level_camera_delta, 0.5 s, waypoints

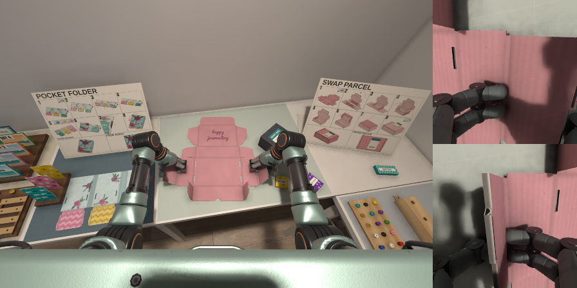R 184 739 355, -31 95 0, -95 -31 0, 0, tips 0 -8 125, 12 8 129, -12 8 129. L -168 739 352, 31 95 0, -95 31 0, 9, tips 0 19 129, 12 -6 130, -12 -6 130. Base. Head 0 56. Camera 1545, 0 83 56, 100 0 0

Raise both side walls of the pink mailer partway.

R500500500501500501500t500511496i500487492m500487492 L501500500500500500491t500480490i500514492m500514492 B500500500
